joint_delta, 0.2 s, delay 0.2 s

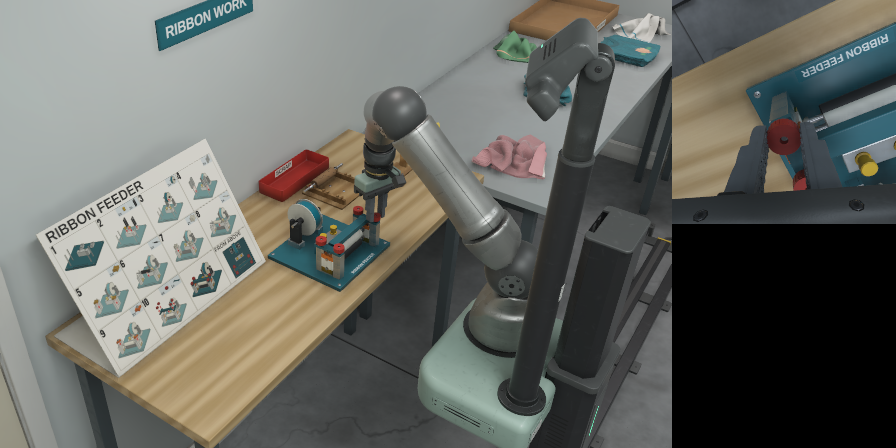R joints -18 39 -53 112 42 51 141, 475 -182 108, 0 1 -100, 32 95 1, 24. Torso joints 558. Base. Camera -327 1136 1174, 47 -67 -58, -81 -58 1

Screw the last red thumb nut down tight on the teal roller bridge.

R469530452499541525700510 B500500500
